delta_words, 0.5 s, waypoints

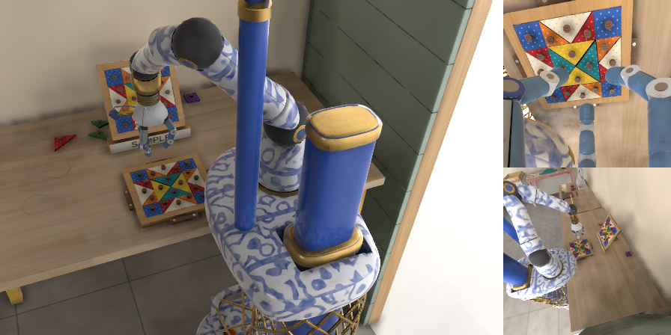R -229 951 1142, 0 100 0, 27 0 96, 45, tips 0 -30 146, 27 15 146, -27 15 146. Base. Camera 1107, 3 67 74, 100 -4 0

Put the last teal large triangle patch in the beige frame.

R left 7 up 15 near 3 tipaway 0 open 1t500500500i500500500m500500500 B500500500
